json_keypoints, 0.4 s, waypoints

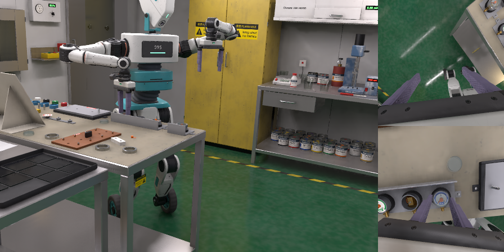R 340 -285 50, 0 1 -100, -97 -26 0, 52. L 382 219 272, 0 0 -100, 0 -100 0, 128. Base. Camera 2217 -1032 512, -82 51 -25, 51 86 5
{"right": {"points": [340.2, -285.5, 170.4, 374.6, -275.4, 50.4, 305.3, -293.8, 50.4]}, "left": {"points": [382.0, 219.4, 392.0, 382.1, 145.3, 272.1, 382.0, 293.3, 272.0]}, "base": [0.0, 0.0, 0.000]}

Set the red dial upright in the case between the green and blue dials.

{"right": {"points": [332.9, -298.4, 196.4, 371.0, -287.6, 76.3, 293.8, -307.4, 76.5]}, "left": {"points": [382.0, 219.3, 392.1, 382.0, 145.3, 272.2, 381.9, 293.3, 272.1]}}
